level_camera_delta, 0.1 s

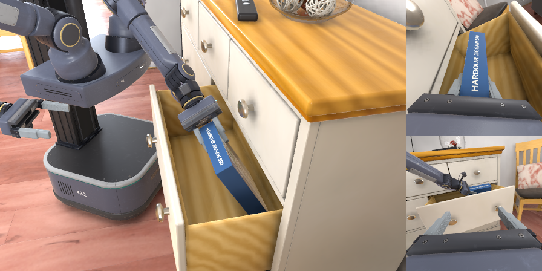R -392 476 745, 99 8 -7, -8 5 -100, 110. L 34 531 717, 45 51 -73, -85 50 -18, 44. Camera 737, 0 58 82, 100 0 0

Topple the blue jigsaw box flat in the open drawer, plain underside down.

R500500500500500500500 L504513477502500487496
